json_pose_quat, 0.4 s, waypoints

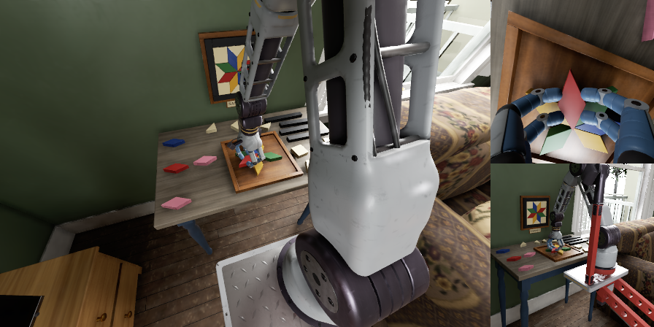R 728 22 36, 0 0 -100, 93 37 0, 24, tips 19 -20 131, 18 20 131, -18 19 131, -18 -20 131. Camera 305 167 541, 62 -19 -76, -29 -96 0
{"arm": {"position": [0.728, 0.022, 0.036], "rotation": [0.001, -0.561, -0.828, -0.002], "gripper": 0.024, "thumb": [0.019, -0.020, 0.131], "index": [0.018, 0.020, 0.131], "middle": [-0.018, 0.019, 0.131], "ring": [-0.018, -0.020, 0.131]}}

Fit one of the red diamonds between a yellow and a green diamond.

{"arm": {"position": [0.729, 0.018, 0.029], "rotation": [0.001, -0.561, -0.828, -0.003], "gripper": 0.010, "thumb": [0.018, -0.011, 0.125], "index": [0.018, 0.004, 0.123], "middle": [-0.018, 0.003, 0.122], "ring": [-0.018, -0.003, 0.122]}}
